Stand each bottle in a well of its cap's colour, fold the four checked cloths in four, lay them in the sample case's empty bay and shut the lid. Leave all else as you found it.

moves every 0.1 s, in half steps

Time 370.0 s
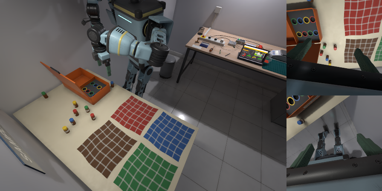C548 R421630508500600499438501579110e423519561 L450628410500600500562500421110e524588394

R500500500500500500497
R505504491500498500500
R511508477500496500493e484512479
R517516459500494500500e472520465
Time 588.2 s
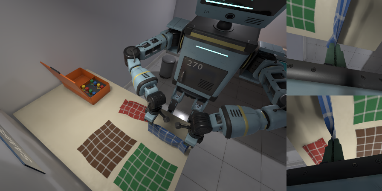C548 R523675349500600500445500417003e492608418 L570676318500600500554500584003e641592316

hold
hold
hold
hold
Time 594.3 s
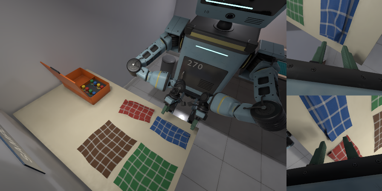C548 R549688377470592473432460438044e496632425 L593694351468581451544559568039e632606320

R512498484508528486503e514510485 L511478486514500492500e542466480
R509502484504530489500 L512480484512500491500e557480478
R508500482502532489500 L515480483512500491505e565488480
R510500483499532490500 L514480480514500492500e567488484
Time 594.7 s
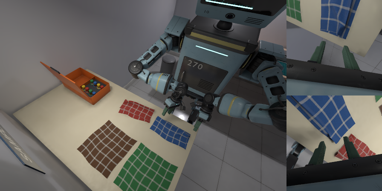C548 R551688373474595483416469455047e499635423 L596690347474587459548548573044e643601316

R511504486501532491500 L514484480514500492500e564490486
R510502483501532491500 L514486480512500491500e555488489
R510500483501532491503 L516486481512500491503e548484493
R510502483499532490500 L514486480512500491500e544480496
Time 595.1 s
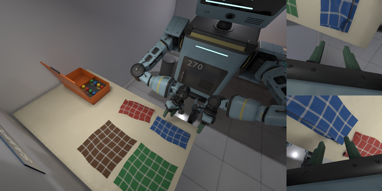C548 R554688369477597489406475477050e503638420 L599686343480593468550538578047e656598313

R510502483499532490500 L514486480514500492500e544482496
R512502484501532491500e510502487 L515488479514500492500e541482497
R512502484501532491500e506490482 L516488477512500491500
R510500483499532490500e507492488 L515486474512500491500
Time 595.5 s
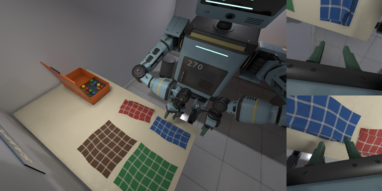C548 R556689366482598494402482500050e505638418 L602683338486596478553527581047e664593313

R511504486500532488503 L517490475512500491504e538488502
R511504486502532489500 L517490475514500492500
R512502484501530491500 L518490473514500492500
R513502482501530491500 L516490472512500491500
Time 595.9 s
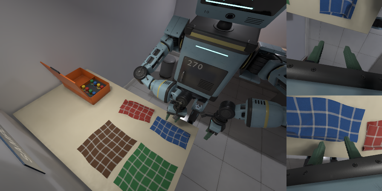C548 R558689362489599498403490524050e508640417 L606681333492599488554515583051e672590313

R512504484499532490500 L517492471512500491500
R511504486499532490500 L516492472511500493500
R511504486501530491500 L517494475511500493503
R513504487501526491500 L515494479509500493500
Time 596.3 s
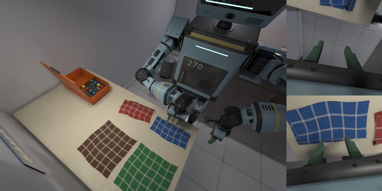C548 R561690359496600501411497546053e511643416 L610680327497600496554504584054e676588314

R511504490500520493500 L512496479508500495500
R507502492500516496500 L509498484505500496500
R503502495499512497500 L506500490504500498500
R502500497 L503500495501500498500
